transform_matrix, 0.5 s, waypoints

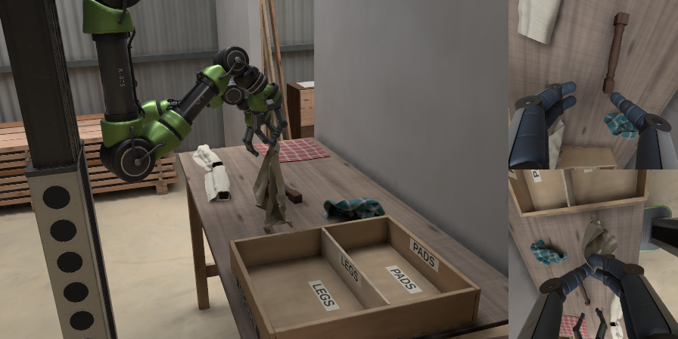R 441 -123 317, 13 -1 -99, -99 2 -13, 0, tips 0 -4 144, 12 2 144, -12 2 145. L 502 183 194, 14 2 -99, 98 15 14, 49, tips 0 34 145, 12 -33 147, -12 -32 147. Base. Camera 96 -1283 685, 23 91 -35, 96 -26 -4
right matrix: -0.018 -0.992 0.126 0.441 -1.000 0.017 -0.006 -0.123 0.004 -0.126 -0.992 0.317; gripper: 0.000; thumb: 0.000 -0.004 0.144; index: 0.012 0.002 0.144; middle: -0.012 0.002 0.145
left matrix: -0.157 0.977 0.141 0.502 0.988 0.155 0.024 0.183 0.002 0.144 -0.990 0.194; gripper: 0.049; thumb: 0.000 0.034 0.145; index: 0.012 -0.033 0.147; middle: -0.012 -0.032 0.147
base: 0.000 0.000 0.000

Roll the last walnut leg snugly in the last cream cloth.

right matrix: -0.018 -0.987 0.162 0.457 -1.000 0.018 -0.001 -0.096 -0.002 -0.162 -0.987 0.348; thumb: 0.000 0.020 0.127; index: 0.012 -0.015 0.135; middle: -0.012 -0.018 0.134
left matrix: -0.114 0.984 0.140 0.476 0.993 0.113 0.015 0.145 -0.001 0.141 -0.990 0.202; gripper: 0.050; middle: -0.012 -0.033 0.147
